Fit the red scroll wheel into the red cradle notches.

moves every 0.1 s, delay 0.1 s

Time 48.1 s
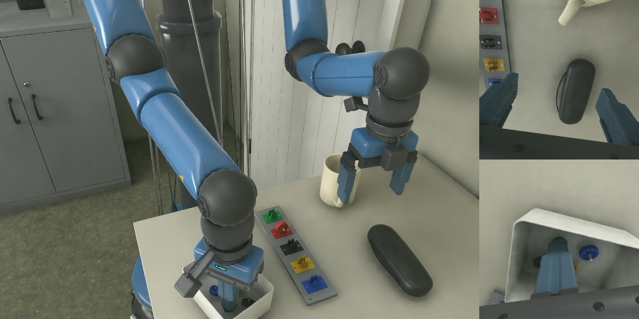C537 R497645342500600500410500545000e457567409 L560618379500600500598500522094e540584452

R498501498
R499501498
R499500499
hold
R500497500
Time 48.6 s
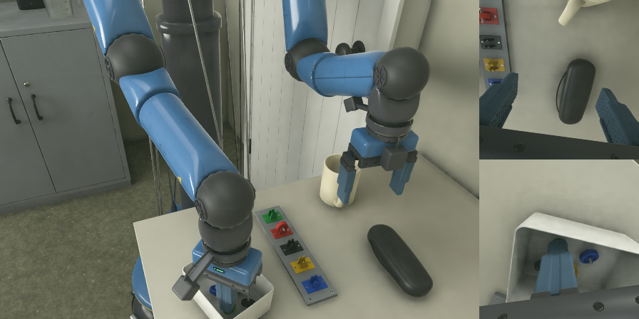C537 R497645341500600500410500545000e457567408 L560618379500600500598500522094e540584452

R499494501
R496493508
R492494515
R490498519
R491502518
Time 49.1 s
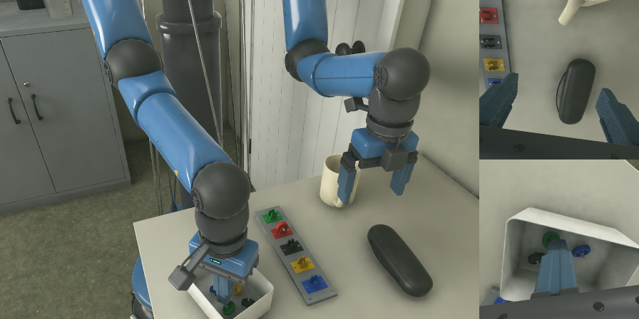C537 R495642345500600500411500545000e454571413 L560618379500600500598500522094e540584452

R494504513
R497505506
R499505502
R500504500
R500502500
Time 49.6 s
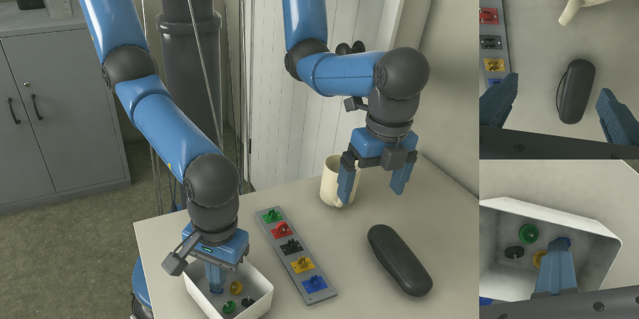C537 R492644350500600500410500545000e451575419 L560618379500600500598500522094e540584452

R499501500
R498501501
R497501501
R496501500
R496501500
